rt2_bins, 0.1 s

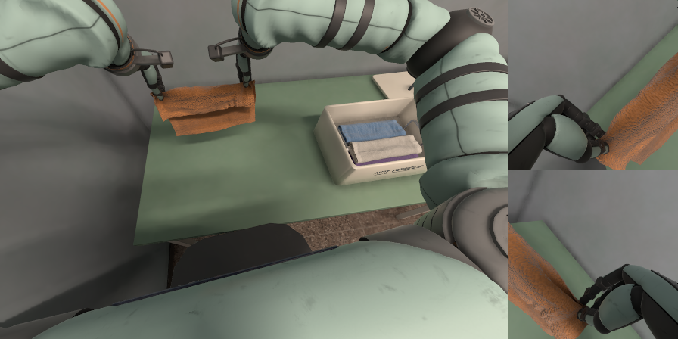R 488 -88 1117, 0 0 -100, 100 0 0, 1, tips 15 31 104, 22 46 105, 2 45 104. L 487 114 1117, 0 0 -100, -100 0 0, 1, tips 12 -29 105, 18 -43 106, 2 -43 105. Base. Camera 98 -15 1403, 45 -12 -88, -22 -97 2

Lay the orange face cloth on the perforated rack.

0 127 127 130 129 129 130 255 128 128 128 128 128 128 128 128 128 126 127 130 128 128 128 255 128 128 128 128 128 128 128 128 128 128 128 128
